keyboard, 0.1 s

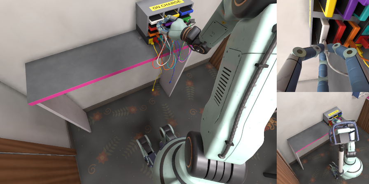R 116 398 607, -61 20 77, -19 90 -39, 3, tips 0 -4 145, 7 12 147, -10 6 147. Base. Head -25 62. Camera 1389, 0 88 47, 100 0 0

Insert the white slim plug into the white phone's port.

> a1 w1 x2
